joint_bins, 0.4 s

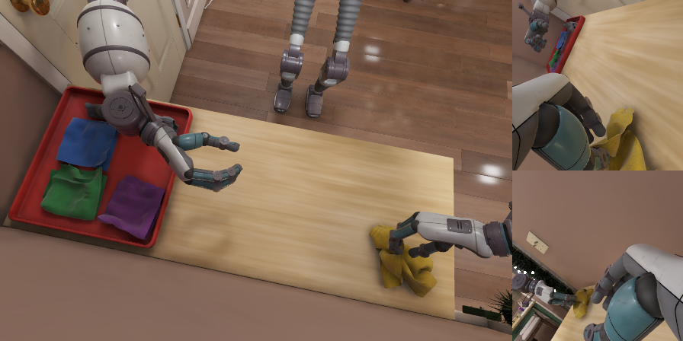R joints 86 61 -66 85 160 -44 -9, 779 -241 172, -24 95 -19, 97 25 0, 32, tips 21 32 153, 30 84 154, 6 84 155. L joints 114 40 -94 66 130 -59 -106, 905 200 76, 40 -14 -91, 32 95 -1, 18, tips 21 -39 153, 30 -77 154, 6 -77 154. Torso joints 401. Base. Camera 980 -177 765, -29 -1 -96, -14 99 3

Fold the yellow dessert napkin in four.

128 128 128 128 128 128 128 68 128 128 128 128 128 128 128 128 128 123 124 131 120 127 128 123 39 128 128 128 128 128 128 128 128 128 128 128 128 128
